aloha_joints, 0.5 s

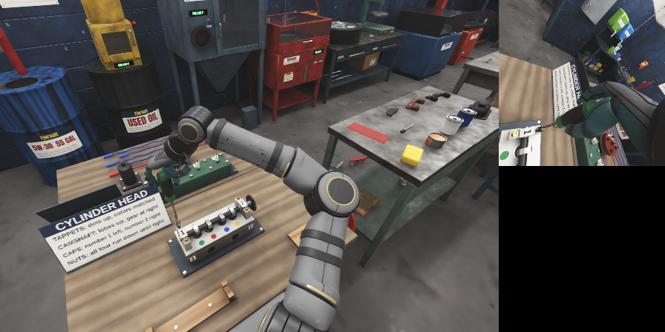R joints 63 72 110 98 -65 69 -7, 508 52 302, 3 0 -100, 68 73 2, 41, tips 13 13 104, 20 66 105, 5 66 105. Torso joints 592. Base. Camera 10 112 753, 64 -41 -65, -54 -84 0
[1.107, 1.251, 1.926, 1.708, -1.134, 1.196, -0.117, 0.50, 0.013, 0.013, 0.104, 0.020, 0.066, 0.105, 0.005, 0.066, 0.105, 0.592, 0.000, 0.000, 0.000]

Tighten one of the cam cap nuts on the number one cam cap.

[0.583, 1.195, 1.811, 1.041, -0.977, 1.912, -1.453, 0.51, 0.013, 0.013, 0.104, 0.020, 0.066, 0.105, 0.005, 0.066, 0.105, 0.592, 0.000, 0.000, 0.000]
